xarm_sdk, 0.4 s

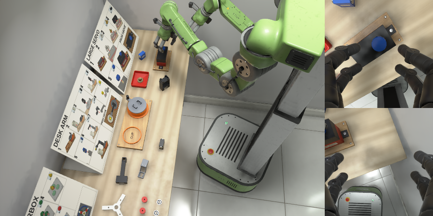R 506 -183 154, 48 2 -88, 5 -100 1, 108, tips 18 -62 147, 18 62 147, -18 62 147, -18 -62 147. L 579 -25 123, 13 -3 -99, -24 -97 0, 56, tips 18 36 147, 18 -36 147, -18 -36 147, -18 36 147. Base. Camera 14 884 1276, 28 -42 -86, -86 -51 -3
right.set_servo_cartesian([506.0, -182.6, 153.6, 179.7, -28.5, 3.2])
right.set_gripper_position(728)
right.move_thumb(18.4, -62.0, 147.1)
right.move_index(18.4, 62.0, 146.9)
right.move_middle(-18.4, 62.3, 146.8)
right.move_ring(-18.4, -62.4, 146.6)
left.set_servo_cartesian([578.8, -24.8, 123.4, -179.8, -7.7, -14.1])
left.set_gripper_position(380)
left.move_thumb(18.3, 36.5, 146.8)
left.move_index(18.4, -35.9, 146.8)
left.move_middle(-18.4, -35.8, 146.8)
left.move_ring(-18.4, 36.3, 146.6)
base.move(0.0, 0.0, 0.0)

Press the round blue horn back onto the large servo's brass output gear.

right.set_servo_cartesian([505.2, -182.2, 154.2, 179.6, -28.5, 3.3])
right.set_gripper_position(729)
right.move_thumb(18.4, -61.8, 147.1)
right.move_index(18.4, 62.5, 146.8)
right.move_middle(-18.4, 62.5, 146.7)
right.move_ring(-18.4, -62.5, 146.4)
left.set_servo_cartesian([567.9, -21.3, 166.7, -179.9, -19.7, -14.1])
left.set_gripper_position(400)
left.move_thumb(18.3, 37.5, 146.8)
left.move_index(18.4, -37.7, 146.8)
left.move_middle(-18.4, -37.6, 146.8)
left.move_ring(-18.4, 38.1, 146.6)
